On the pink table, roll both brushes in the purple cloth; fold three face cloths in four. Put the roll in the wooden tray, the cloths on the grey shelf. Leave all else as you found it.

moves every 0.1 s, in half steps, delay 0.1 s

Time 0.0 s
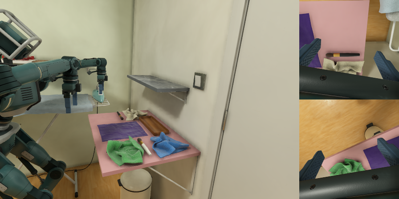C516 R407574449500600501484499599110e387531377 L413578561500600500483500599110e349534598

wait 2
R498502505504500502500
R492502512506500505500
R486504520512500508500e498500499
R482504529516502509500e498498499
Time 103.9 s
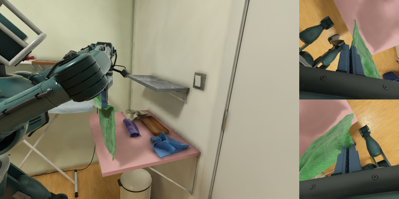C516 R455558414500600500505500400003e462518340 L436559459500600500596500472003e386520513

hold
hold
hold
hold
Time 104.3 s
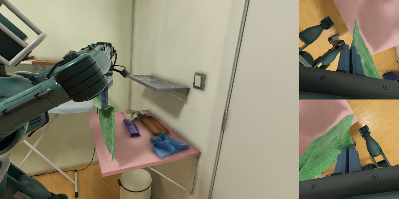C516 R455558414500600500505500400003e462518340 L436559459500600500596500472003e386520513

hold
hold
R485502495 L485502495
R467506490 L468508488
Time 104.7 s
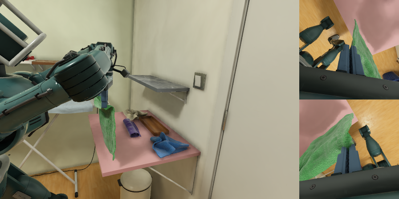C516 R454558413500600500505500400003e462518340 L435559459500600500596500472003e385520513

R458512486 L459514484
R458522486 L459522484
R474534490498500504500e501504492 L474534490499502502500
R490546498 L490546498498502504500
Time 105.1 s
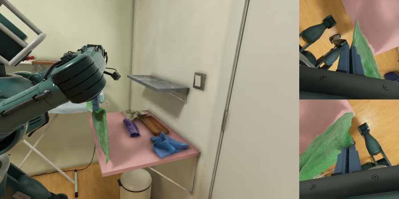C516 R446563410500600500505500400003e462519338 L427564456500600500596500472003e383521515

R500556500498502504500 L500556500498500505500
R500564500498502504500 L502564501498500505500e508522506
R500568500500500504500 L502568501498500504500
R500568500498500504500 L500566500498500504500
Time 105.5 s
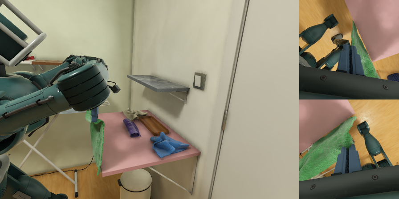C516 R446576411497600499505499400003e465525338 L427577456497600498596503472003e385526517

R504564500498500505500 L504562502498500504500
R507558503498500505500e511524505 L507558503498502505500
R518552508498502505500 L519552506498502505500
R529550513498502505500 L530550511498500505500
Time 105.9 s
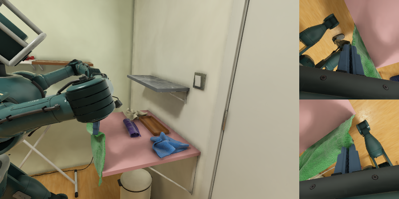C516 R448589411493600497504497400003e468531340 L429590457493600497596506471003e388533518

R539548515498500505500 L538548517497500507500
R543544517498500505500 L542546519497500507500
R543542517498500505500 L544540520498500505500e522520490
R545540518498500505500 L544538520498500505500e524516487
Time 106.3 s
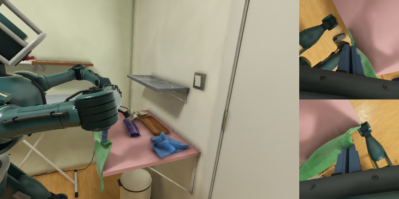C516 R457599415487599495505495400003e470538343 L438600461488599494595510472003e392539517

R545536518498500504500 L545536518498502505500
R546534521498500504500 L544534520498500504500
R547532521498502505500e504516530 L547532521498500504500
R550530520 L549530522498500504500
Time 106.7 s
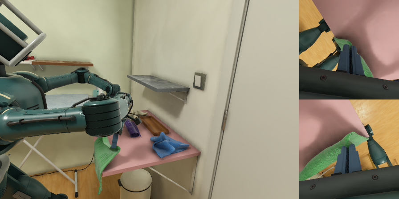C516 R467607420483598493505494400003e471543349 L448608465484598493595513471003e397544514

R550528520498500504500 L550528520498500504500
R550524520497500503500 L552524521498500504500
R551520523497500503500 L551518523499500506500
R553516524498500504500 L551516523499500506500
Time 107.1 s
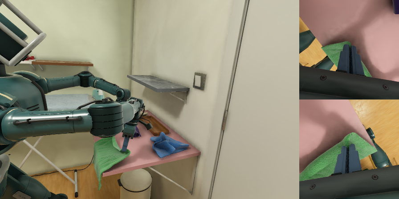C516 R478612424480598491505492400003e472548357 L459613470480598491594517471003e404548509

R552514521498500505500 L552514521498500504500
R552512521498500505500 L552512521498500504500
R542508519 L542508519498502504500
R531504514 L531506514e522502470
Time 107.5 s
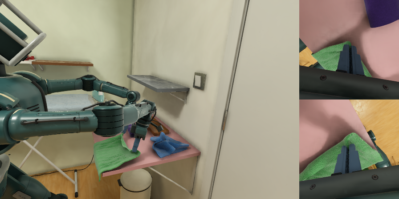C516 R488615429476597490506491401003e470552367 L469616474477597490594519470003e411552501

R516500507498502499500 L516502507500500500500
R505500502
hold
R501500498500500500500
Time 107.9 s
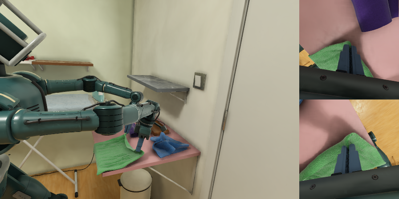C516 R491615430476597490505491401003e470553369 L471616475477597490594519470003e412552499

hold
hold
hold
hold
